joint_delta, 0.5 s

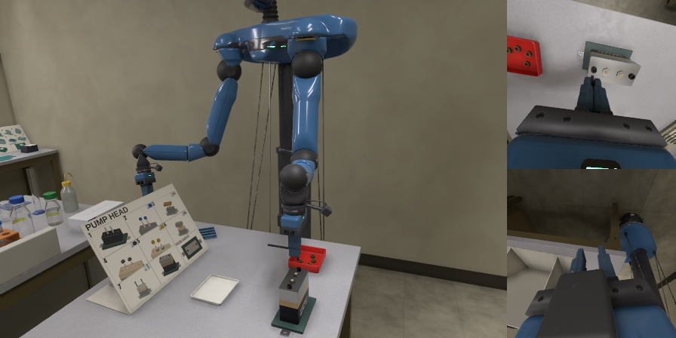R joints 36 13 84 18 -101 25, 456 -408 136, 10 29 -95, -84 -49 -24, 26. L joints 30 16 88 0 -104 -101, 469 444 171, 0 0 -100, 94 34 0, 5. Torso joints 790. Base. Camera 1167 972 659, -69 -67 -26, -69 72 -4

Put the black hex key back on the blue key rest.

R513430531707477404500 L402391666499439670495 B500500500
